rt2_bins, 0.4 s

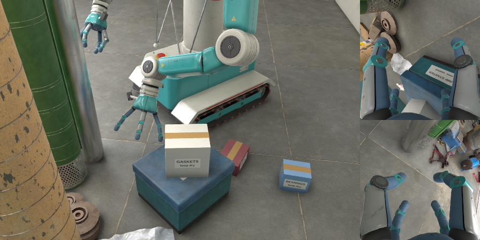R 419 -162 306, 55 37 -75, 58 -82 1, 66, tips 0 -40 123, 39 0 123, 0 40 123, -40 0 123. L 454 227 162, 52 27 -81, -45 -72 -52, 126, tips 0 72 123, 73 0 123, 0 -72 123, -73 0 123. Camera 824 950 840, -47 -63 -61, -80 60 0

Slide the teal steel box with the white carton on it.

0 128 128 128 128 128 128 120 128 128 128 128 128 128 128 128 128 128 128 128 126 138 85 151 118 133 0 128 128 128 128 128 128 128 128 128 128 128 128
